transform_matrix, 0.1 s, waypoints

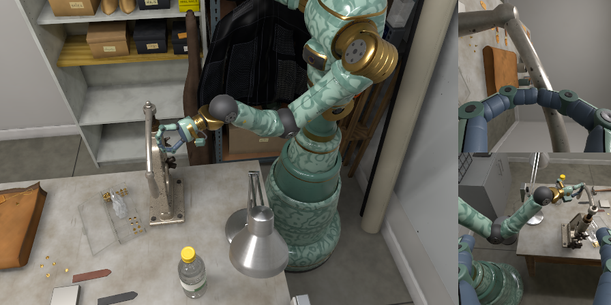R 358 -89 562, 0 87 -50, 100 2 5, 83, tips 0 -50 96, 0 49 97. L 546 254 296, 92 34 -17, 23 -15 96, 0, tips 0 6 84, 0 -2 85. Camera 489 750 832, -13 -64 -76, -98 20 1
right matrix: -0.051 0.999 0.003 0.358 0.499 0.023 0.866 -0.089 0.865 0.046 -0.500 0.562; gripper: 0.083; thumb: 0.000 -0.050 0.096; index: 0.000 0.049 0.097
left matrix: -0.303 0.232 0.924 0.546 0.927 -0.153 0.343 0.254 0.221 0.961 -0.169 0.296; gripper: 0.000; thumb: 0.000 0.006 0.084; index: 0.000 -0.002 0.085

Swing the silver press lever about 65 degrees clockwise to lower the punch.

right matrix: -0.052 0.999 0.005 0.358 0.499 0.022 0.866 -0.089 0.865 0.048 -0.499 0.562
left matrix: -0.225 0.219 0.949 0.574 0.949 -0.172 0.265 0.256 0.221 0.960 -0.169 0.296; thumb: 0.000 0.004 0.083; index: 0.000 0.002 0.083
